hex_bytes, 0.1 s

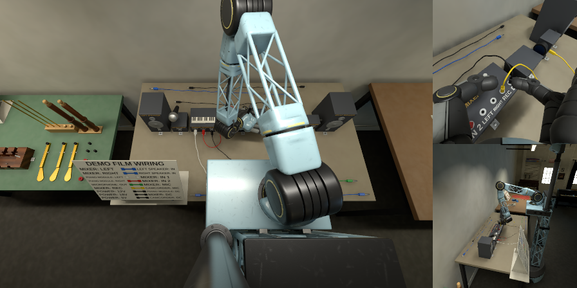R 231 949 538, 68 51 52, 63 -5 -77, 22, tips 0 -24 158, 30 125 157, 0 22 160, -30 121 160. Base. Head 0 69. Camera 1114, 0 93 36, 100 0 0

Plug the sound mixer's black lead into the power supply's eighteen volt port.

8767ED7BB838761765DA5800800800800800800800800800800800800800800800800800
